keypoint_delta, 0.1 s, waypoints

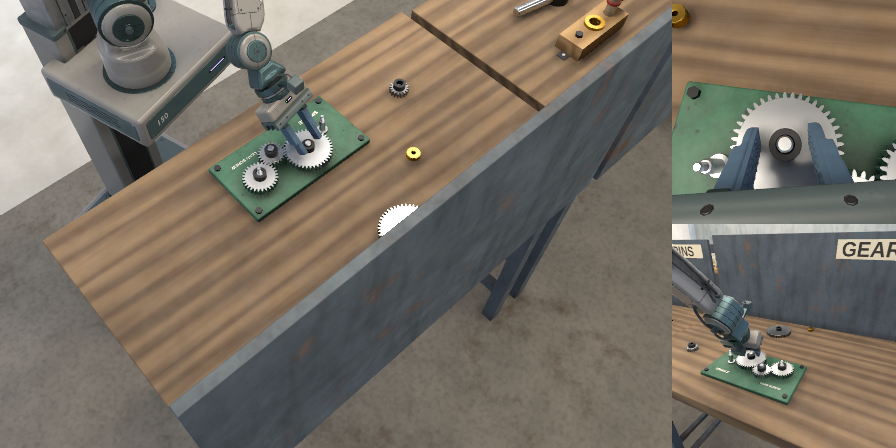R -54 1074 856, 48 81 -33, -58 1 -82, 40. Camera 1132, 0 85 52, 100 0 0

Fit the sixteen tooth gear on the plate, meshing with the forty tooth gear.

R503488503500500498499500499
